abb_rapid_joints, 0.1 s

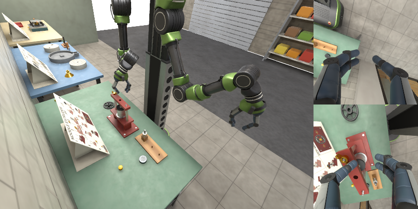R joints -66 -3 126 -42 -107 -121, 285 61 255, 1 0 -100, -98 21 -1, 41, tips 0 -29 145, 12 30 147, -12 30 147. L joints 88 25 113 -11 -99 -168, 82 743 381, 0 0 -100, -26 97 0, 30, tips 0 24 146, 12 -23 147, -12 -23 147. Torso joints 717. Base. Camera 693 789 856, -55 -52 -65, -74 67 9
T_ROB_R: MoveAbsJ [-65.8,-3.2,126.3,-41.8,-107.4,-120.7], vmax, fine, tool0;
T_ROB_R: g_MoveTo 41.0;
T_ROB_R: Set_thumb [0.0,-28.5,144.8];
T_ROB_R: Set_index [11.5,29.6,146.7];
T_ROB_R: Set_middle [-11.5,29.6,147.0];
T_ROB_L: MoveAbsJ [87.5,25.2,112.7,-11.1,-98.9,-168.1], vmax, fine, tool0;
T_ROB_L: g_MoveTo 30.1;
T_ROB_L: Set_thumb [0.0,24.5,145.8];
T_ROB_L: Set_index [11.5,-22.7,146.5];
T_ROB_L: Set_middle [-11.5,-22.8,146.5];
Set_torso [716.8];
Set_base [0.0,0.0,0.0];

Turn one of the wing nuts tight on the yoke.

T_ROB_R: MoveAbsJ [-63.0,-1.2,124.4,-40.6,-105.9,-122.5], vmax, fine, tool0;
T_ROB_R: g_MoveTo 41.3;
T_ROB_R: Set_thumb [0.0,-29.1,145.1];
T_ROB_R: Set_index [11.5,29.3,146.6];
T_ROB_R: Set_middle [-11.5,29.7,147.0];
T_ROB_L: MoveAbsJ [87.5,25.2,112.9,-11.1,-98.9,-168.1], vmax, fine, tool0;
T_ROB_L: g_MoveTo 30.2;
T_ROB_L: Set_thumb [0.0,24.5,145.7];
T_ROB_L: Set_index [11.5,-22.8,146.5];
T_ROB_L: Set_middle [-11.5,-22.9,146.5];
Set_base [0.0,-0.1,0.0];
